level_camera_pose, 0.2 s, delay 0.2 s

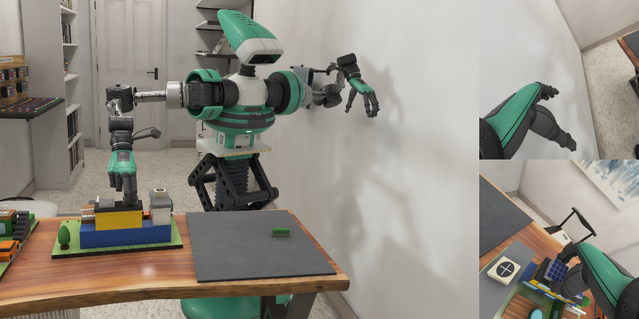R -296 423 1124, 2 100 0, 29 -1 -96, 35, tips 15 22 124, 24 72 126, 6 72 125, -10 42 56, -22 42 51. L 485 211 1640, 0 100 -1, -56 0 83, 96, tips 15 12 123, 21 -106 124, 4 -106 125, -13 -107 122, -28 -104 102. Base. Camera 1336, 1 25 97, 100 -5 0
R426606531502600500529499404035t500500500i500500500m500500500r500500500l500500500 L621553660500600499444500583096t500500500i500500500m500500500r500500500l500500500 B500500500

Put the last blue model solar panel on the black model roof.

R426607531502600500529499404020t501515497i499493499m500493498r499500501
